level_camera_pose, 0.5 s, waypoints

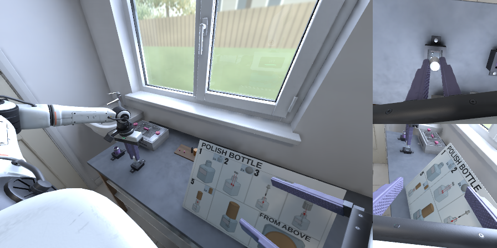R 181 315 142, -50 44 75, 78 -16 61, 128. L -276 515 462, 0 100 0, -96 0 28, 20. Base. Camera 590, 0 55 84, 100 0 0
R545579286450544575578484561128 L431629365500600500404500528020 B500500500

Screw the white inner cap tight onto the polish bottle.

L431629365500600500401500513035
